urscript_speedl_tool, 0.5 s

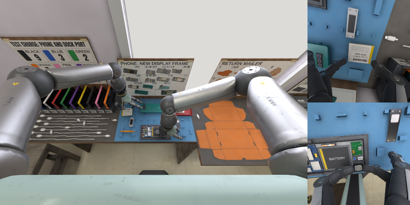R 77 702 263, 5 100 6, 100 -5 0, 18, tips 0 -19 129, 23 78 145, 0 16 131, -23 89 140. L -185 674 443, 1 100 -1, -99 1 -11, 61, tips 0 40 145, 23 -103 129, 0 -38 147, -23 -103 129. Base. Head 0 54. Camera 723, 0 81 59, 100 0 0

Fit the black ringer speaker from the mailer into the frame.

speedl(in_tool([0.002, 0.004, 0.004, 0.00, 0.00, 0.00]), a=5) # right
rq_move(249) # right
set_thumb([0.000, 0.000, 0.000]) # right
set_index([0.000, 0.000, 0.000]) # right
set_middle([0.000, 0.000, 0.000]) # right
set_ring([0.000, 0.000, 0.000]) # right
speedl(in_tool([0.000, 0.000, 0.000, 0.00, 0.00, 0.00]), a=5) # left
rq_move(132) # left
set_thumb([0.000, 0.000, 0.000]) # left
set_index([0.000, 0.000, 0.000]) # left
set_middle([0.000, 0.000, 0.000]) # left
set_ring([0.000, 0.000, 0.000]) # left
set_base([0.000, 0.000, 0.000])
set_head([0.00, 0.00])
